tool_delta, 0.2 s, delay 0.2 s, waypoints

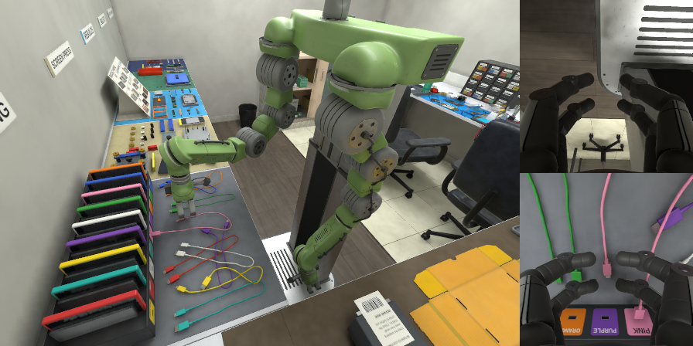R -234 635 555, -4 100 -1, 36 0 -93, 20, tips 18 -18 130, 18 18 130, -18 18 131, -18 -18 131. L 266 1033 505, 25 96 9, -35 0 94, 30, tips 18 23 147, 18 -23 147, -18 -23 147, -18 23 147. Base. Camera 1495, 3 63 78, 100 -4 0

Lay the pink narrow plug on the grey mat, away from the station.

R501499534500500492501t500500501i500501500m500501500r500500500 L500500500500501500501t500500499i500500500m500500500r500500501 B499500500
